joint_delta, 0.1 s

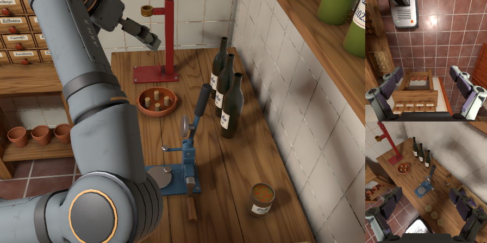R joints 40 114 111 89 -97 -127, 387 -513 659, 48 -45 -75, -68 -73 0, 106. L joints 2 141 114 139 -74 15, 402 337 479, 0 0 -100, 0 100 0, 106. Torso joints 842. Camera -184 -536 995, 70 -10 -71, -11 -99 2

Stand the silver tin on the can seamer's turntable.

R498502498502503499500 L501499500499498500500
